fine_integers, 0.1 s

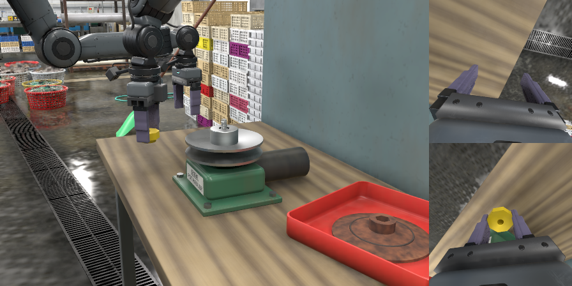R 300 -21 99, 0 0 -100, 72 69 0, 47. L 540 240 80, 0 0 -100, 0 100 0, 94. Camera -78 -931 380, 50 81 -30, 85 -52 0
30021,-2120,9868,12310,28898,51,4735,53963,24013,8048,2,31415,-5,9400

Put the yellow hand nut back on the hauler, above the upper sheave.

30677,-3428,14672,12112,28980,42,3756,53962,23994,8052,-2,31416,0,9400
